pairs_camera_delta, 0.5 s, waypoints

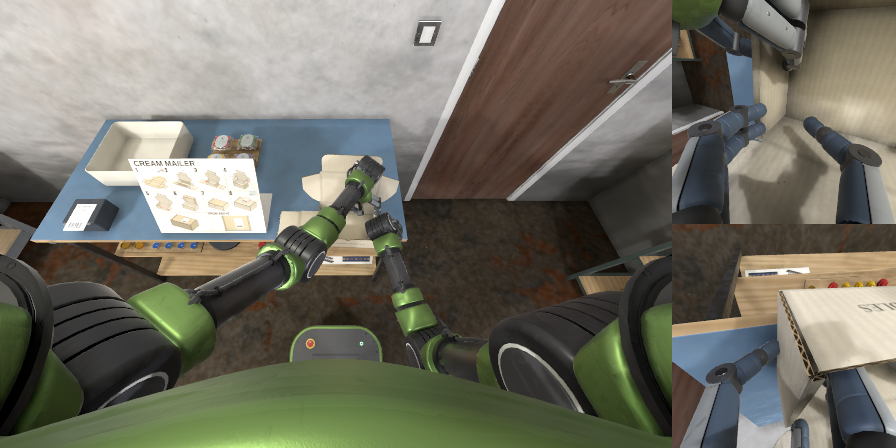R 158 37 966, -20 12 97, -98 1 -20, 4, tips 0 -11 144, 12 10 146, -12 9 144. L 125 -50 947, 40 44 80, -91 15 38, 41, tips 0 30 146, 12 -27 147, -12 -28 146. Base. Head 0 62. Camera 1696, 0 -47 -88

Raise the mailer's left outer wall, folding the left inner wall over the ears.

R: position x=+0 y=+1 z=+1 rotation rx=-0.1 ry=-0.2 rz=+0.1 grip=-4 thumb thumb_x=+0 thumb_y=+15 thumb_z=-6 index index_x=+0 index_y=-15 index_z=-7 middle middle_x=+0 middle_y=-20 middle_z=-12 | L: position x=-10 y=-17 z=-40 rotation rx=-0.1 ry=+0.0 rz=+0.0 grip=+36 thumb thumb_x=+0 thumb_y=+17 thumb_z=+0 index index_x=+0 index_y=-19 index_z=+0 middle middle_x=+0 middle_y=-19 middle_z=+1 | base forward=+0 left=+0 turn_left=+0.0
